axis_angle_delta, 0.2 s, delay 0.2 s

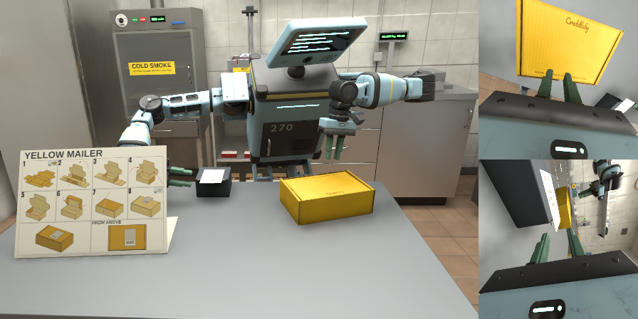R 396 -443 88, 17 97 -15, 2 15 99, 34. L 476 39 167, 12 -14 -98, 13 -98 16, 22. Base. Camera 1484 -357 583, -92 8 -37, 10 99 -4

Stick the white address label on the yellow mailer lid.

right position: 0.0 0.0 0.0
left position: 0.0 0.0 0.0; rotation: -0.67 0.47 0.58 0.1; gripper: 1.2
base: 0.0 0.0 0.0
